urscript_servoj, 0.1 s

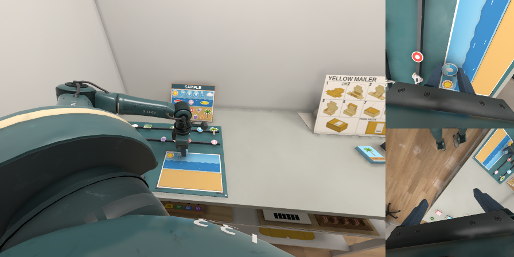R joints 152 16 -122 76 -32 99 -132, 408 -85 504, 0 0 -100, 0 100 0, 110. L joints 44 78 -66 113 -106 74 -15, 359 381 38, 0 0 -100, -76 -64 0, 37. Torso joints 467. Base. Head 45 42. Camera 88 59 547, 52 52 -67, 71 -71 0
servoj([2.6517, 0.2712, -2.1297, 1.3350, -0.5592, 1.7222, -2.3078]) # right
rq_move(0) # right
servoj([0.7742, 1.3685, -1.1603, 1.9641, -1.8555, 1.2830, -0.2670]) # left
rq_move(170) # left
set_torso([0.467])
set_base([0.000, 0.000, 0.0000])
set_head([0.7848, 0.7347])

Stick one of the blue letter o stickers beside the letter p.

servoj([2.6521, 0.2718, -2.1296, 1.3378, -0.5589, 1.7204, -2.3068]) # right
servoj([0.7687, 1.3047, -1.1715, 1.9540, -1.8981, 1.2908, -0.2186]) # left
rq_move(175) # left
set_torso([0.468])
